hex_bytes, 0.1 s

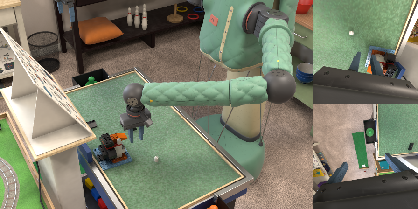R -421 828 1762, 0 100 0, 60 0 -80, 110. L -74 1067 1165, 0 100 -1, -91 -1 -40, 29. Base. Camera 1198, 0 61 79, 100 -1 0

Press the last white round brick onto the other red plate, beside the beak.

8008077FE80080080000085274E8A78047F681BBA9800800800
